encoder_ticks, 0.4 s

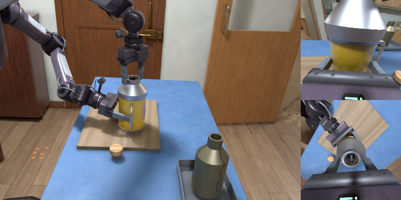R joints 121 -4 -135 69 -55 45 -140, 573 -8 224, 0 0 -100, 82 58 0, 68. L joints 42 29 -97 92 47 -32 -132, 574 -7 84, 92 -34 -21, -34 -94 0, 102. Torso joints 779. Base. Camera 450 -925 613, 18 87 -46, 98 -18 5
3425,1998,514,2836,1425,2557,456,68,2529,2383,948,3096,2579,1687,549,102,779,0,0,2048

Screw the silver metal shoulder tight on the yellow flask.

3425,2002,517,2840,1426,2553,459,30,2529,2383,949,3097,2576,1686,551,92,780,0,0,2048
